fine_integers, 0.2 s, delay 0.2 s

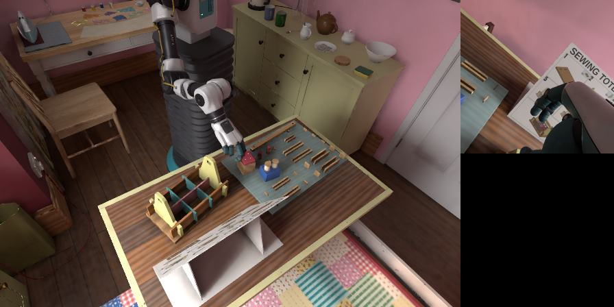R 591 -396 229, 5 2 -100, 99 -13 4, 44, tips 15 18 124, 24 77 125, 6 76 125, -10 40 66, -22 39 60. Base. Camera 1019 -919 966, -43 51 -74, 74 67 3
59087,-39641,22865,23464,20643,789,4358,1529,1770,12434,2366,7652,12525,630,7604,12521,-968,4002,6562,-2153,3911,5951,0,0,0

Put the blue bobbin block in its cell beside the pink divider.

63218,-30061,19707,24939,18975,329,4334,1549,1812,12428,2295,7673,12520,633,7619,12525,-969,4003,6566,-2112,3917,5949,0,-5,1
